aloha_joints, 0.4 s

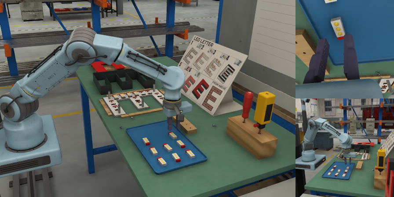R joints 46 46 29 79 -43 71 -126, 583 -293 55, 0 0 -100, -100 -6 0, 25. Torso joints 441. Base. Camera 124 -1144 622, 35 83 -42, 92 -39 1
[0.795, 0.795, 0.503, 1.383, -0.754, 1.247, -2.194, 0.34, 0.441, 0.000, 0.000, 0.000]

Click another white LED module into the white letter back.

[0.789, 0.832, 0.497, 1.426, -0.756, 1.158, -2.159, 0.34, 0.441, 0.000, 0.000, 0.000]
